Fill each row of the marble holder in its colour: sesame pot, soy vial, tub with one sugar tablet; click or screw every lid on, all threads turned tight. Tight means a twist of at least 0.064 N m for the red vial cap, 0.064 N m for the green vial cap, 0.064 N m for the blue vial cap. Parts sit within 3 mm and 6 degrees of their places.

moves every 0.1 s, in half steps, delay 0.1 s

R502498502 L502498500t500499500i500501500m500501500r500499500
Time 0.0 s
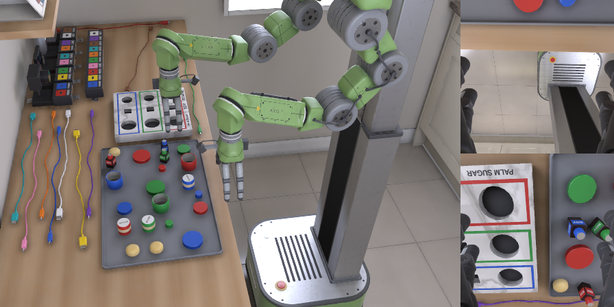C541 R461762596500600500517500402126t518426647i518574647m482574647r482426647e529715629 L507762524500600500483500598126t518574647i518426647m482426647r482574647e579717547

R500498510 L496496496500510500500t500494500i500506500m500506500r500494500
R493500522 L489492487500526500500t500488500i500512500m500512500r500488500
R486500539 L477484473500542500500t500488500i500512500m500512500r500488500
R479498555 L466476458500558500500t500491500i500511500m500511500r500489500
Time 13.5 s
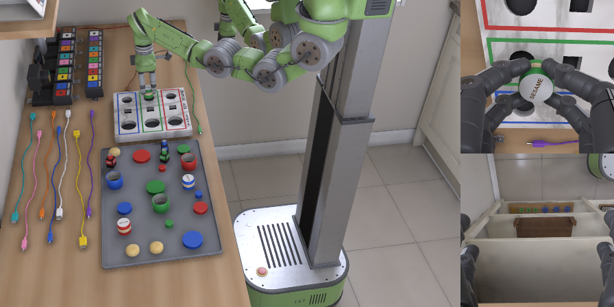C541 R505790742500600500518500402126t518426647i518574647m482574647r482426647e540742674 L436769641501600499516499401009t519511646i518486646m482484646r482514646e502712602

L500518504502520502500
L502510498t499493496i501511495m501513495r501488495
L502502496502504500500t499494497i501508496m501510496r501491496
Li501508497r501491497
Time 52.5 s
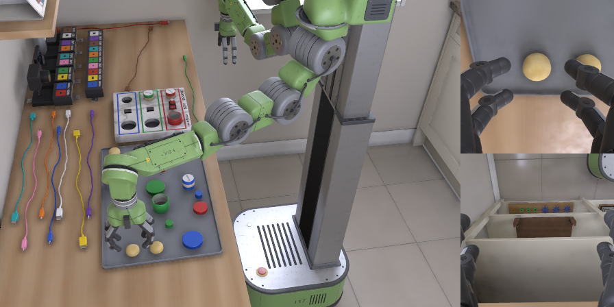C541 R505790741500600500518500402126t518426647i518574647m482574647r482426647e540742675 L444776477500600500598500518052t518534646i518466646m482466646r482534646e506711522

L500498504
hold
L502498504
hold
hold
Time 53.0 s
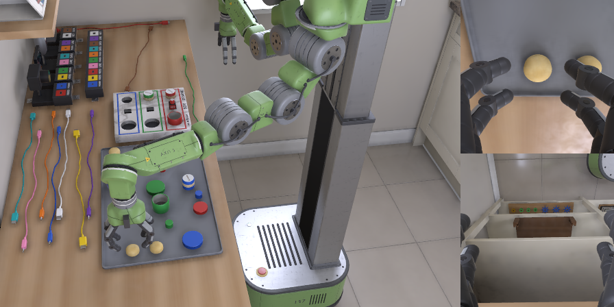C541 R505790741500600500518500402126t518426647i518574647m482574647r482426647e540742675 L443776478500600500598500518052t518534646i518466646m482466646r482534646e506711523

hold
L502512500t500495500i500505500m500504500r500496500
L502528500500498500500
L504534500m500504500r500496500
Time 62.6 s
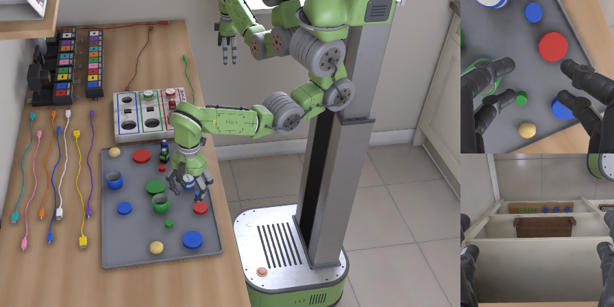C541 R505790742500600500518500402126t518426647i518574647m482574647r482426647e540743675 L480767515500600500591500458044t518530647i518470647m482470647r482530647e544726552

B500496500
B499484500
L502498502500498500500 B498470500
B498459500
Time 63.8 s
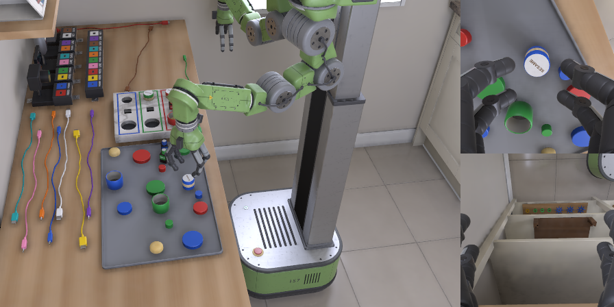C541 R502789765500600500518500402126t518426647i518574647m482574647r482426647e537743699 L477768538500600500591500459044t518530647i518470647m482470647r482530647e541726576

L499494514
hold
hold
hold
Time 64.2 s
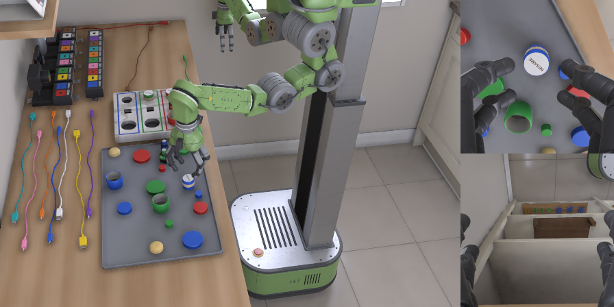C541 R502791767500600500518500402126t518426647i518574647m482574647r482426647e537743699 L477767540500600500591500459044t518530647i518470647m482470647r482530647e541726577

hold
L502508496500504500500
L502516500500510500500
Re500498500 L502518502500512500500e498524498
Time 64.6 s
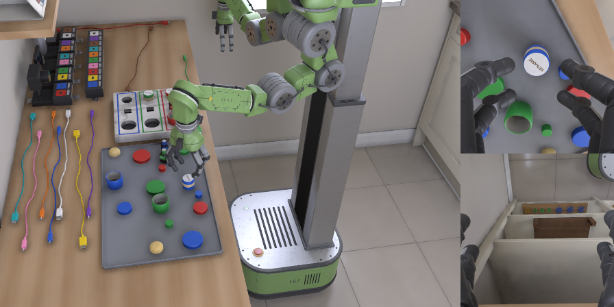C541 R502790766500600500518500402126t518426647i518574647m482574647r482426647e537743699 L477768539500600500590500457044t518530647i518470647m482470647r482530647e541728577

Re500496500 L504514500500512500500e498524498
L502508498
L502502498
hold
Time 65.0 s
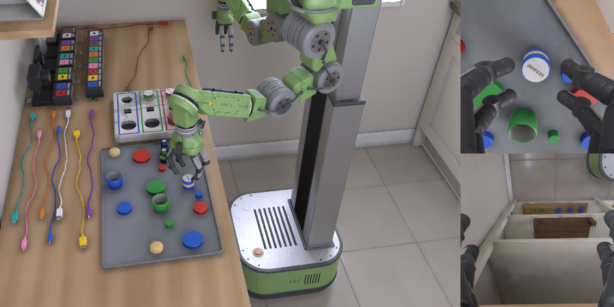C541 R502790766500600500518500402126t518426647i518574647m482574647r482426647e537742699 L477771539500600500587500451044t518530647i518470647m482470647r482530647e541731577

hold
hold
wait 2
L504500498
hold
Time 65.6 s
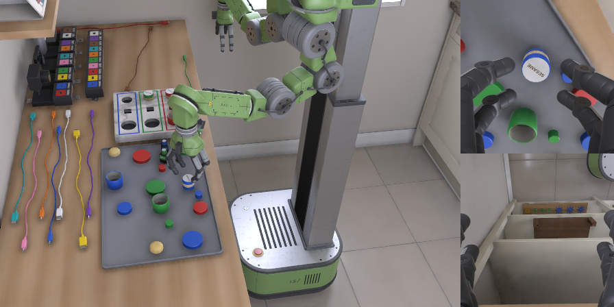C541 R502790766500600500518500402126t518426647i518574647m482574647r482426647e537742699 L477771539500600500587500451044t518530647i518470647m482470647r482530647e541731577

hold
hold
L502514502t500494500i500505500m500505500r500494500
L500530504
L500536502t500494500i500505500m500505500
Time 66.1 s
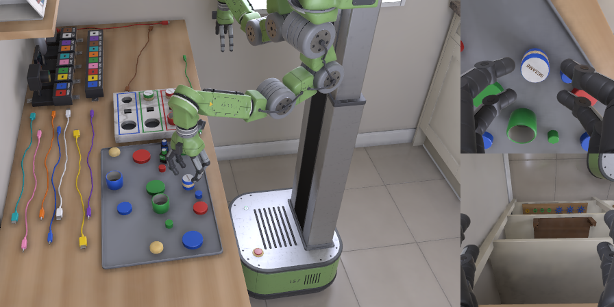C541 R502790766500600500518500402126t518426647i518574647m482574647r482426647e537742699 L478774539500600500587500451039t518527647i518472647m482472647r482528647e541733577

L500534500t500494500i500505500m500505500r500494500
L502524500t500494500i500505500m500505500r500494500
L504512500t500494500i500505500m500505500
Lt500494500i500505500m500505500r500494500
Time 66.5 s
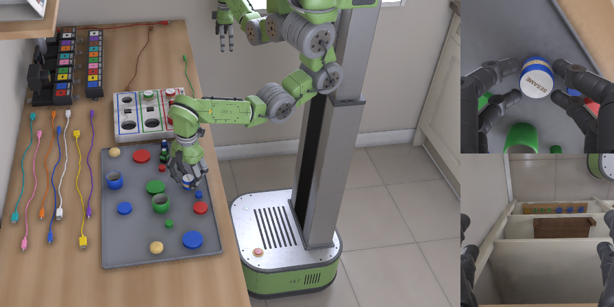C541 R502790766500600500518500402126t518426647i518574647m482574647r482426647e537742699 L477780540500600500587500451026t518520647i518478647m482478647r482521647e542736577

L502500500t500494500i500505500m500505500r500494500
Lt500494500i500505500m500505500r500494500
Lt500494500i500505500m500505500r500494500
Lt500500499i500501500m500500499r500494500
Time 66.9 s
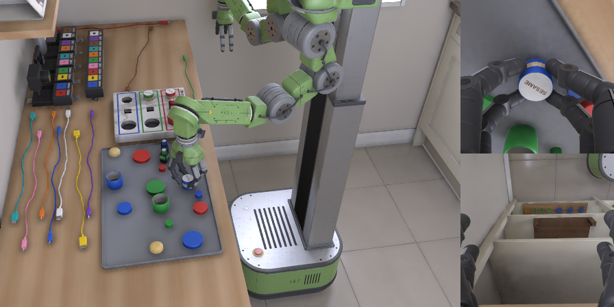C541 R502790766500600500518500402126t518426647i518574647m482574647r482426647e537742699 L477780540500600500587500451016t518514647i518482647m482482647r482515647e542736577

L502498500t500495497i500507497m500507497r500494497
L502490500500504500500t500491496i500513495m500513495r500488495
L502476502500510500500t500488495i500516493m500516494r500487493
L496460508500514500500t500491497i500512496m500512496r500489496
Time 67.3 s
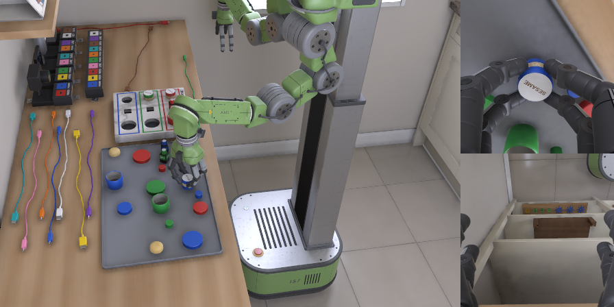C541 R502790766500600500518500402126t518426647i518574647m482574647r482426647e537742699 L477779540500600500586500449013t519513646i518484646m482483646r482513647e541735577

L485448519500516500500
L468446541500516500500r500490496
L453452562502518500500
L444468575502518500500
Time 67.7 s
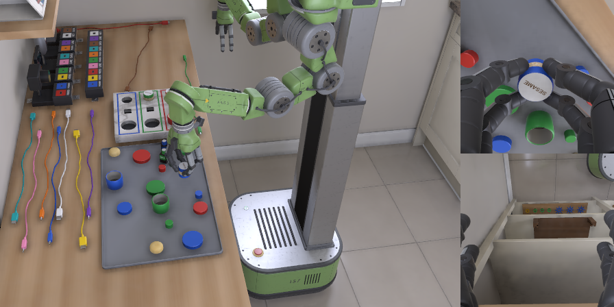C541 R502790766500600500518500402126t518426647i518574647m482574647r482426647e537742699 L472768546500600500579500439012t519512646i518484646m482483646r482513646e537728578

L440480579500518500500i500513495m500512496r500489495
L440492581500518500500
L442496581502518502500t499491496i500514494m500514495r500487494
L444498583502518502500t499489495i500516493m500516494r500486493
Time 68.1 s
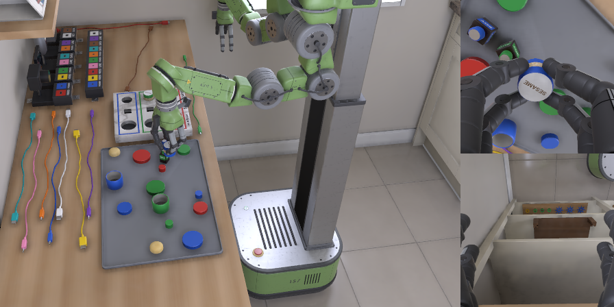C541 R502790766500600500518500402126t518426647i518574647m482574647r482426647e537742699 L459765564501600500570499429012t519512646i518484646m482484646r482513646e529724582

L444498583500516502500i500517493r500485493
L446500584500516502500
L446500584502518502500r500485494
L448498586502518500500
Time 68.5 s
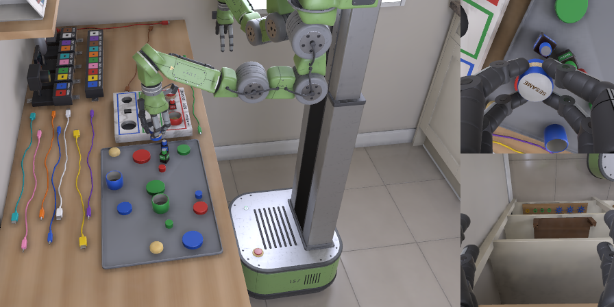C541 R502790766500600500518500402126t518426647i518574647m482574647r482426647e537742699 L448765580501600499562499422011t519512646i518484646m482484646r482513646e522723586

L448498586502518500500
L450498586502518502500
L452498586502518502500
L452498588500518502500
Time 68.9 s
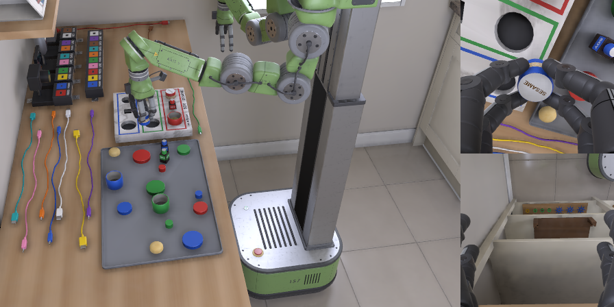C541 R502790766500600500518500402126t518426647i518574647m482574647r482426647e537742699 L435765602501600500549499413011t519512646i518484646m482484646r482513646e508718595

L452498590500518502500
L454500590502516502500
L456500588502516504500
L460504586502518504500
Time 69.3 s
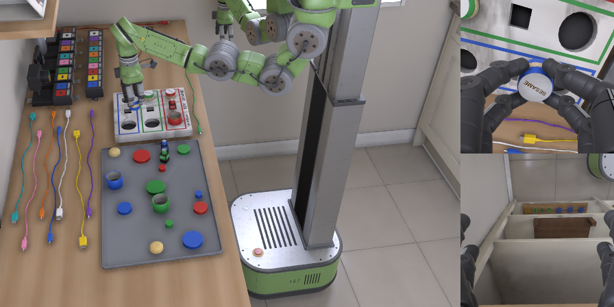C541 R502790766500600500518500402126t518426647i518574647m482574647r482426647e537742699 L426765619502600499539499408011t519512646i518484646m482484646r482513646e500714602

L462510582502518502500
L471520567502518502500
L480524547502518502500
L489526524502514502500
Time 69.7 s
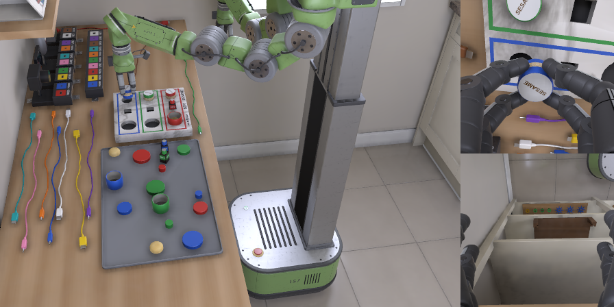C541 R502790766500600500518500402126t518426647i518574647m482574647r482426647e537742699 L418768639501600500525499403011t519512646i518484646m482484646r482513646e490707614

L496520506500510502500
L502512498500506502500
hold
hold
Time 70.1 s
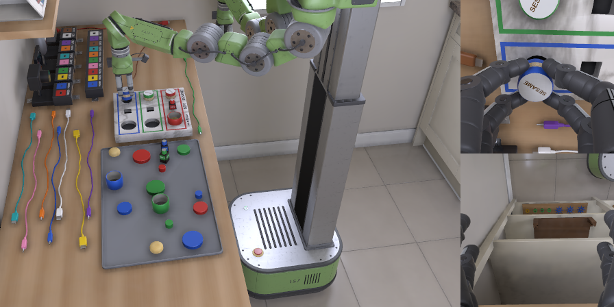C541 R502790766500600500518500402126t518426647i518574647m482574647r482426647e537742699 L416772641501600499518499402011t519512646i518484646m482484646r482513646e489708615

hold
hold
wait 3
L504500496
L502504494
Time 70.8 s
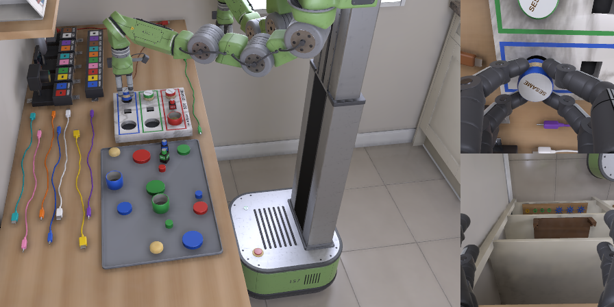C541 R502790766500600500518500402126t518426647i518574647m482574647r482426647e537742699 L417772640500600500518500402011t519512646i518484646m482484646r482513646e489709614

L502510496
L502516498
L504518498
L504514498
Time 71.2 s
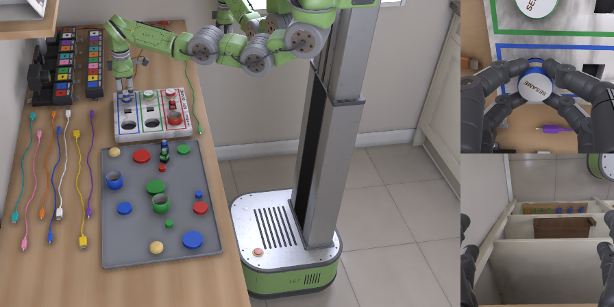C541 R502790766500600500518500402126t518426647i518574647m482574647r482426647e537742699 L416776640501600500518499402011t519512646i518484646m482484646r482513646e489710614

L504510498
L504508498
hold
hold
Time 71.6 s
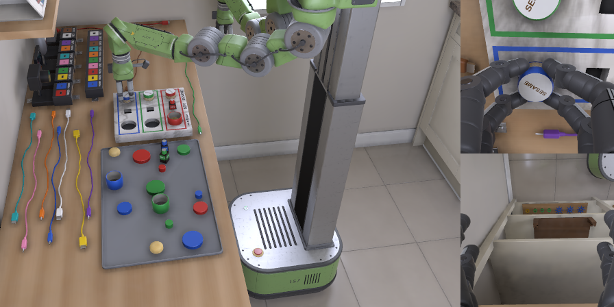C541 R502790766500600500518500402126t518426647i518574647m482574647r482426647e537742699 L416777640500600500518500402011t519512646i518484646m482484646r482513646e489711614

Lt500492497i501513495m501512496r501489496
Lt500497499i500504499m500504499r500496499
Lt500501500i500499500m500499500r500501500
Lt500501500i500499500r500501500
Lt500502500i500498500m500498500r500502500
Lt500502500i500498500m500498500r500502500
Lt499508500i500494500m500494500r500506500
L502498498t499514500i500487500m500487500r500513500
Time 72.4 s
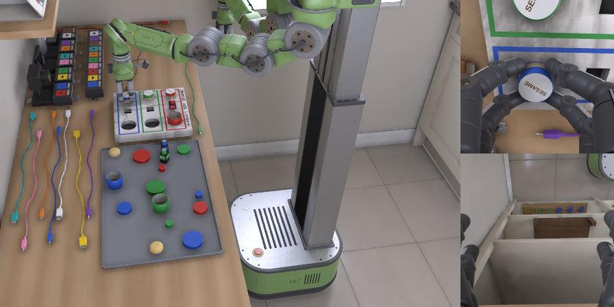C541 R502790766500600500518500402126t518426647i518574647m482574647r482426647e537742699 L416778640500600500518500402018t519515647i518481646m482481646r482516647e489711614

Lt500515500i500486500m500485500r500515500
Lt500510500i500491500m500491500r500511500
Li500497500m500498500
Lm500501500
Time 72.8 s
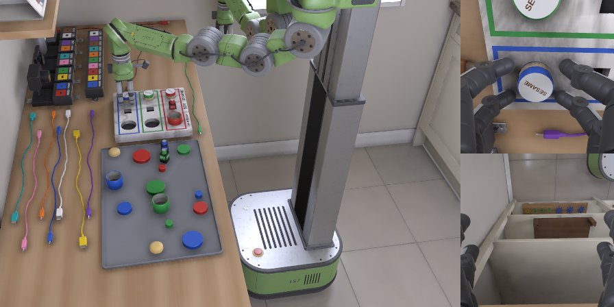C541 R502790766500600500518500402126t518426647i518574647m482574647r482426647e537742699 L416778640500600500518499402045t518530647i518469647m482468646r482529647e489711614

L504496498
L504486498
L504476496502502500500
L511466484500514500500e510506490
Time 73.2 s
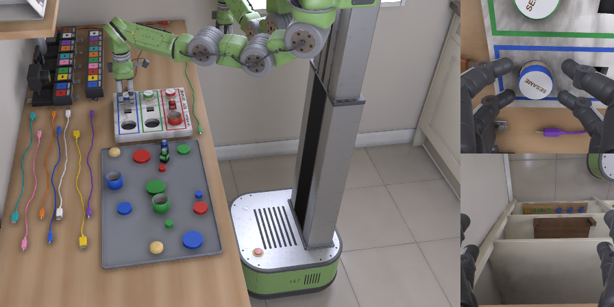C541 R502790766500600500518500402126t518426647i518574647m482574647r482426647e537742699 L416776640500600500518500402046t518531647i518469647m482469646r482531647e489710614

L521460471500528500500e519518483
L538470448500544500500e533540470
Re498506502 L554484426500556500500e548552458
L562496415500560500500
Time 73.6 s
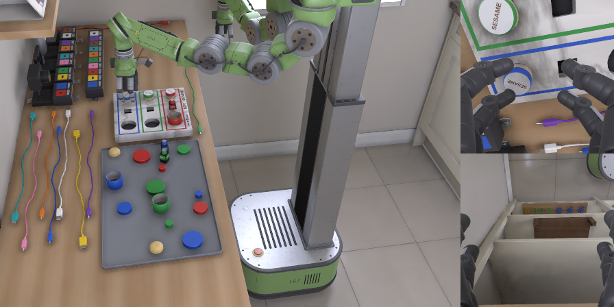C541 R502790766500600500518500402126t518426647i518574647m482574647r482426647e537741699 L422769632500600500493500400046t518531647i518469647m482469646r482531647e494715610

L562496413500562498500
L560498413500562498500
L560498413498562498500
L560498413498562498500
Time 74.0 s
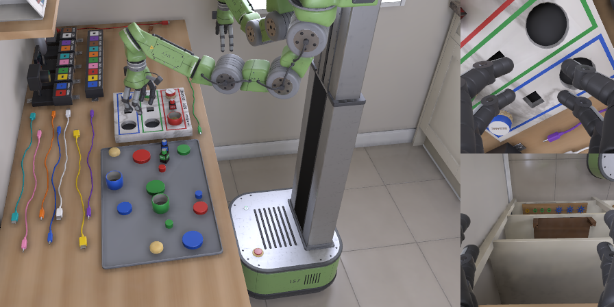C541 R502790766500600500518500402126t518426647i518574647m482574647r482426647e537743699 L436768611499600500445500416046t518531647i518469647m482469646r482531647e509728598

L560498413500562498500
L562500415500562498500
L560500417498562498500
L552498426498562498500
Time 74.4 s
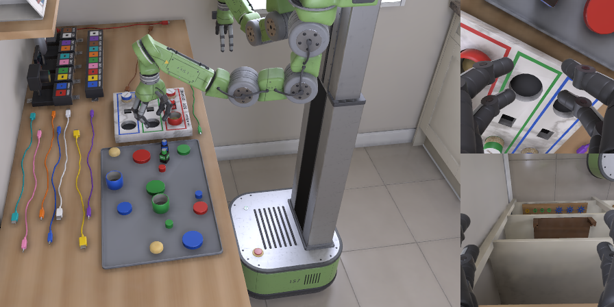C541 R502790766500600500518500402126t518426647i518574647m482574647r482426647e537743699 L448768593499600500414499450046t518531647i518469647m482469646r482531647e521733590

L541498440500560498500
L530500459500550498500
L519500473498536498500
L511500486498520500500
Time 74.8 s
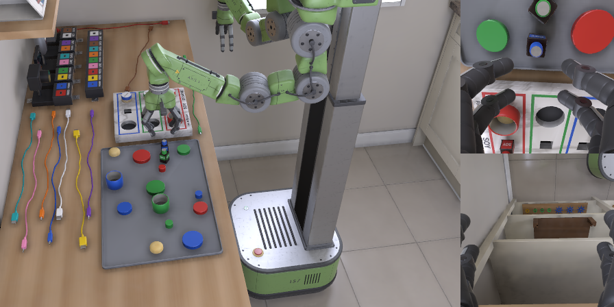C541 R502790766500600500518500402126t518426647i518574647m482574647r482426647e537743699 L455768584500600500401500484046t518531647i518469647m482469646r482531647e526733587

hold
hold
hold
L502528500t500494500i500505500m500505500r500494500e506510500
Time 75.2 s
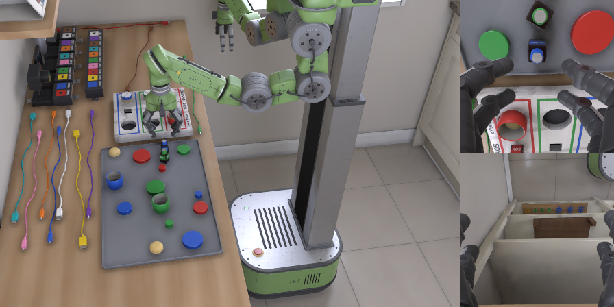C541 R502790766500600500518500402126t518426647i518574647m482574647r482426647e537743699 L455768583500600500401500487046t518531647i518469647m482469646r482531647e527733587

L504556500t500489500i500511500m500511500r500489500
L504558500t500488500i500512500m500512500r500488500
L502542498t500495500i500511500m500511500r500489500e506518500
L502526498t500495500i500505500m500505500r500495500e504504500
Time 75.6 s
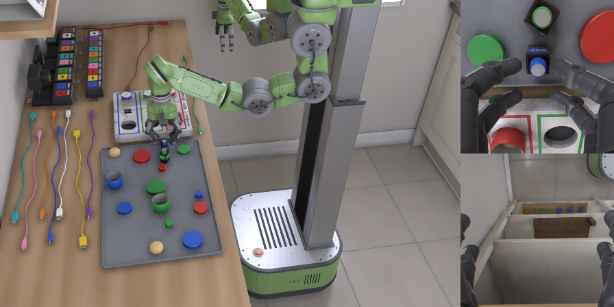C541 R502790766500600500518500402126t518426647i518574647m482574647r482426647e537743699 L455778584500600500401500487025t518520647i518479647m482478647r482521647e528738587

L502512498t500499500i500501500r500499500e502498500
Lt500491497i500510496m500509496r500490496
Lt500485494i500521491m500519492r500480491
Lt500483493i500525489m500522490r500477490
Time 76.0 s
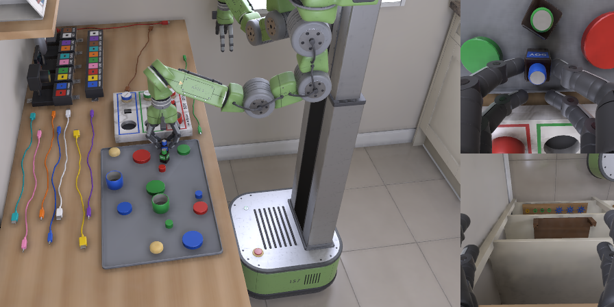C541 R502790766500600500518500402126t518426647i518574647m482574647r482426647e537742699 L455781583500600500401500487019t518517646i518482646m482489643r482510644e529739587

Lt500485494i500522491m500514494r500486494
Li500521492m500508497r500492497
L502496500t500487495i500518493m500506498r500495498
L504488500t500488496i500516494m500504499r500497499
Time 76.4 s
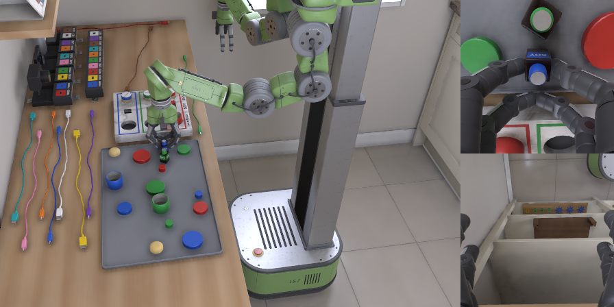C541 R502790766500600500518500402126t518426647i518574647m482574647r482426647e537742699 L455781583500600500401500487018t518517646i518483646m482493642r482505642e529739587

L502476500t500490496i500514495m500503499r500498499
L494460508t500490497i500513496m500501500r500499500
L483452521t500491497i500511496r500500501
L462462548500498498500t500492498i500511497m500499501r500501501
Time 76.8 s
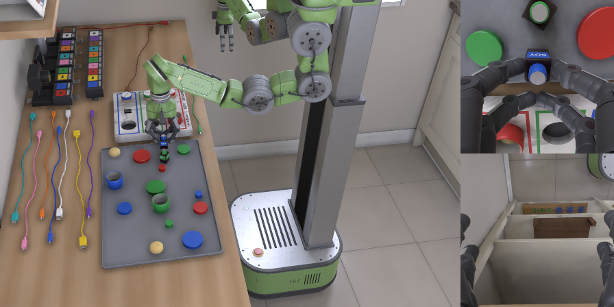C541 R502790766500600500518500402126t518426647i518574647m482574647r482426647e537742699 L454774585500600500401500487019t518517647i518482646m482493643r482506643e528736587

L441482571t500493498i500510497m500498501r500502501
L432492583500498500500t500494498i500508498m500497501r500503501
L430496585t500495498i500506498m500496501r500504501
L432496585502496502500t500496499i500505499m500495502r500505502
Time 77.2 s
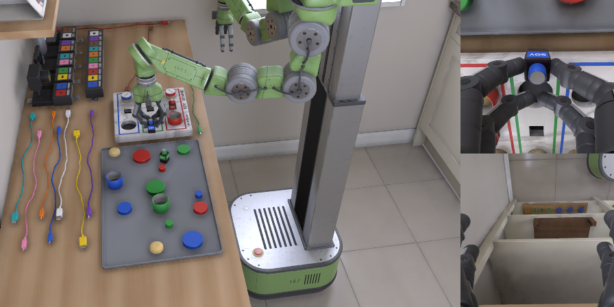C541 R502790766500600500518500402126t518426647i518574647m482574647r482426647e537742699 L439771603502600499401501486020t518517647i518482647m482490644r482509644e513727594

L432496585t500497499i500504499m500495502
L434496583i500505499m500497501r500503501
L436496579500498504500i500505498
L445496565500496504500
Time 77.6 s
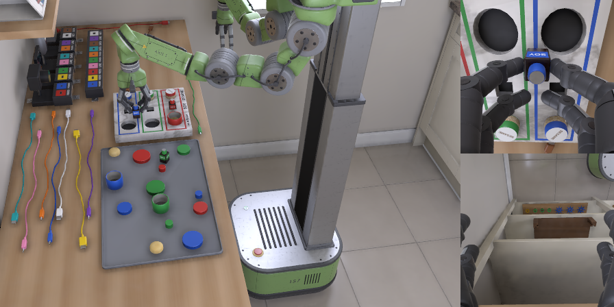C541 R502790766500600500518500402126t518426647i518574647m482574647r482426647e537742699 L425770621502600499401501484020t518518647i518481647m482486646r482513646e498719603

L458498552
L477508529502498502500t500495498i500507498m500502499r500498499
L494514508i500508498m500503499r500497499
L502512498t500494498i500509497
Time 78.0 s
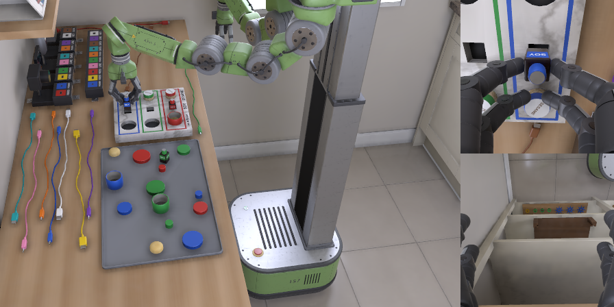C541 R502790766500600500518500402126t518426647i518574647m482574647r482426647e537742699 L419772629501600500402501482020t518517647i518481647m482487645r482512645e492715608

L502502496t500494498i500510497m500503499r500497499
hold
Li500509497
Li500508498m500499500r500501500
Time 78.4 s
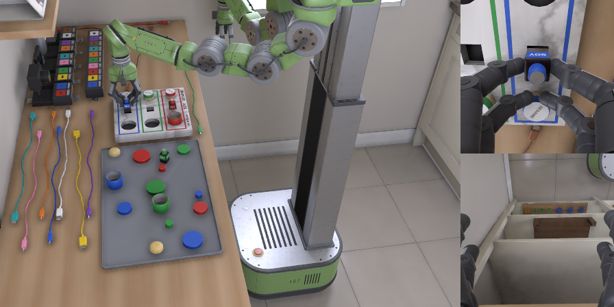C541 R502790766500600500518500402126t518426647i518574647m482574647r482426647e537742699 L419772628501600500402501482020t518517647i518482647m482490644r482509644e493715608

L502502498t500495498
L502506496500500502500i500507497
L502510496i500507497
L504512496i500509497m500501500r500499500
